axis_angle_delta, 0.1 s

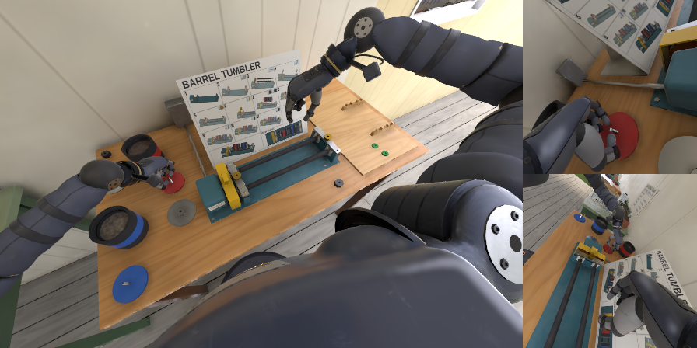R 431 -300 1040, 0 0 -100, 28 96 0, 17, tips 15 24 125, 16 69 126, 7 43 74, -9 40 66, -21 39 59. L 521 132 858, 0 0 -100, -82 57 0, 8, tips 18 -31 106, 18 -63 107, 6 -44 74, -10 -40 66, -22 -39 60. Base. Camera 112 -29 1386, 47 -22 -85, -43 -90 0

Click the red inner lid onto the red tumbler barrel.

right position: 0.0 0.0 0.0; gripper: 1.8; thumb: 0.0 -0.1 0.0; index: 0.0 0.0 0.0; middle: 0.0 0.0 0.0; ring: 0.0 0.0 0.0; little: 0.0 0.0 -0.1
left position: -0.1 0.0 -1.3; rotation: -0.35 -0.86 -0.36 0.1; thumb: 0.0 -0.1 0.0; index: 0.0 0.0 0.0; middle: 0.0 0.0 -0.1; ring: 0.0 0.0 0.0; little: 0.0 0.0 0.0
base: 0.0 0.0 0.0
